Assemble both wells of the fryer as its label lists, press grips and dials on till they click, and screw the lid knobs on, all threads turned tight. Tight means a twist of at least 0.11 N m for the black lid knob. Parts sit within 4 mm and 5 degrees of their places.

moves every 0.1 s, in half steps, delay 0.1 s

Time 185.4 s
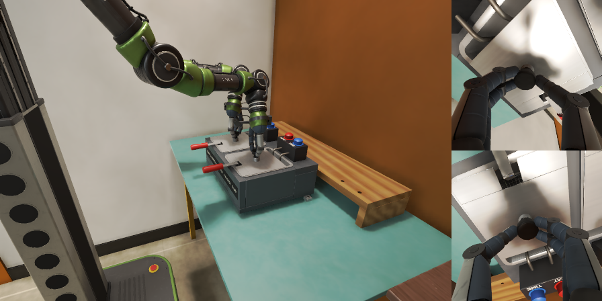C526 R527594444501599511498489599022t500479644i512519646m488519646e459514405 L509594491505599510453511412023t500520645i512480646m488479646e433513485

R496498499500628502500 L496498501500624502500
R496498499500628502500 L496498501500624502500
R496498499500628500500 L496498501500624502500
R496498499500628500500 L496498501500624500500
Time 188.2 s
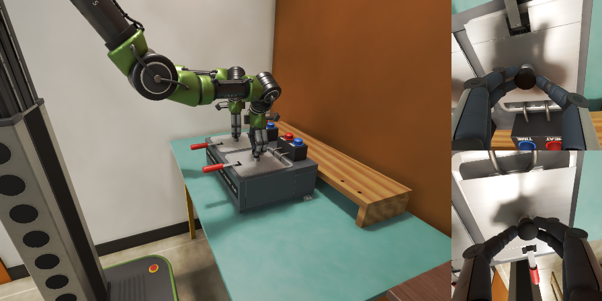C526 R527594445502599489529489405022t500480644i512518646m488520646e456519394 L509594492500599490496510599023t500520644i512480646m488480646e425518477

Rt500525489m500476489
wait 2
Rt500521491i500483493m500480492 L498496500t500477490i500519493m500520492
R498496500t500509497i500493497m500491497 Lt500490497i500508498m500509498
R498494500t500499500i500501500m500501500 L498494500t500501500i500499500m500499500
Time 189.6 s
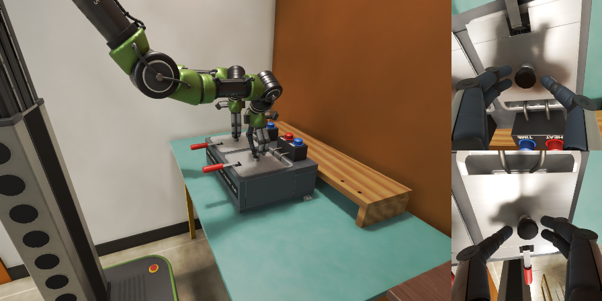C526 R527593445503599489540489409043t500469645i512530646m488530647e457519394 L510593492500599490496510599044t500531645i512470647m488470647e425518477

Rt500499500 L496498499t500501501
R496498501
hold
L496498499
hold
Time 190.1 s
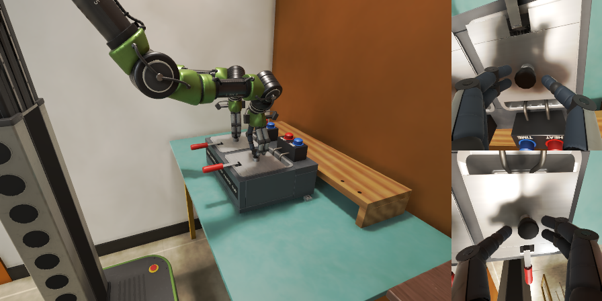C526 R527593446503599489540489409044t500469645i512530646m488530647e457519394 L509593492500599490496510599045t500532646i512470647m488469647e425519477

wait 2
R496478497 L496478501
R495456493t500495500i500505500m500505500 L491456502t500503500i500496500m500497500
R486434479t500492500i500508500m500508500 L478434508t500507500i500492500m500493500
R475426462 L459422512i500493500
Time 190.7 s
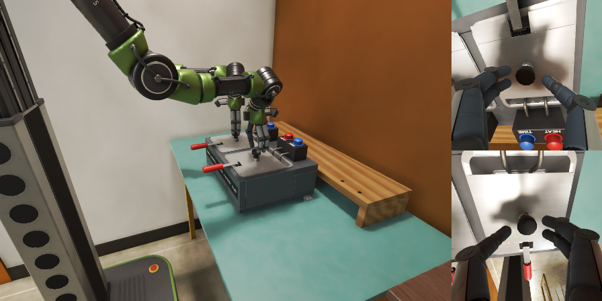C526 R526589445503599490540489409049t500466645i512532646m488532647e456519394 L509589493500599490496510599048t500533646i512468647m488468647e423519477

R462426446 L437422518
R457430437 L427428520
R463440442 L433442519
R474450456 L448454516
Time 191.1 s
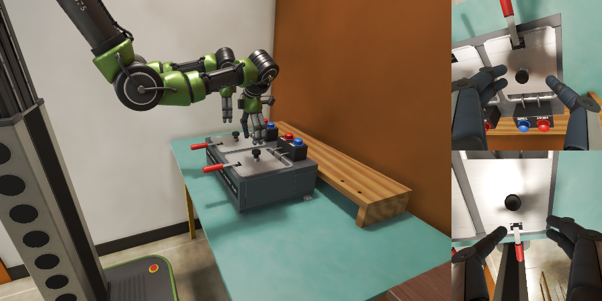C526 R522578438503599490540489409059t500461645i512537646m488538647e449524388 L500578495501599490496510599058t500538646i512462647m488463647e414524477

R487468475 L471472511
hold
L496496501
hold
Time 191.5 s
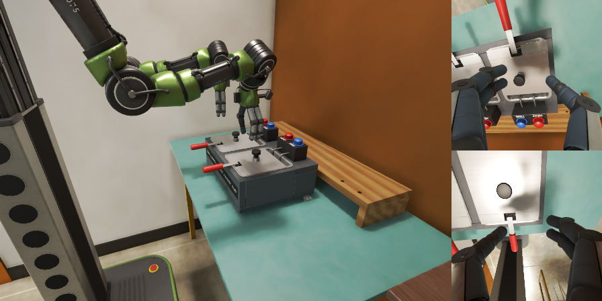C526 R518571432503599490540489409060t500461645i512538646m488538646e446526385 L494572498501599489496511599059t500538646i512462647m488463647e409526478

hold
hold
hold
hold
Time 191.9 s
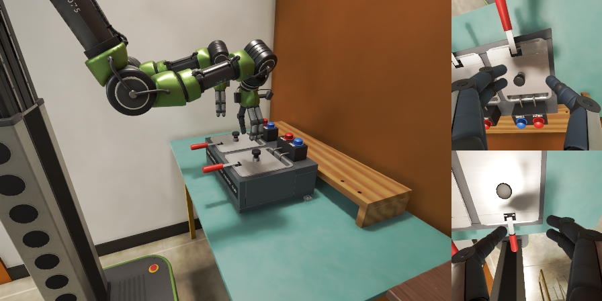C526 R518571432503599490540489409060t500461645i512538646m488538646e446526385 L494571497500599490496510599059t500538646i512462647m488463647e409526478

hold
hold
hold
hold
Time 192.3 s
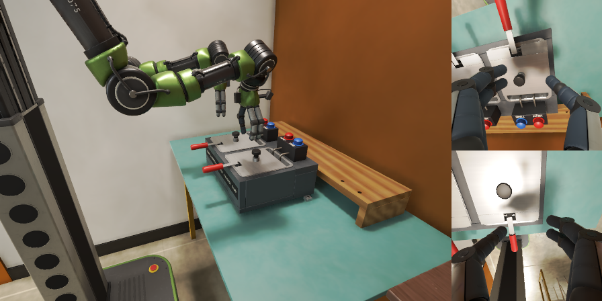C526 R518572432503599489540489409060t500461645i512538646m488538646e446526385 L494572497500599490496510599059t500538646i512462647m488463647e409526478

hold
hold
hold
hold
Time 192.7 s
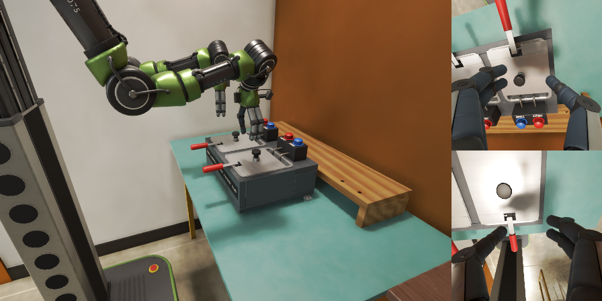C526 R518571432503599489540489409060t500461645i512538646m488538646e446526385 L494571497500599490496510599059t500538646i512462647m488463647e409526478

hold
hold
hold
hold
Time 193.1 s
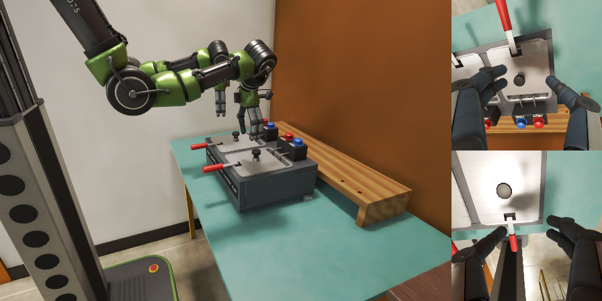C526 R518572432503599489540489409060t500461645i512538646m488538646e446526385 L494572497500599490496510599059t500538646i512462647m488463647e409526478

done
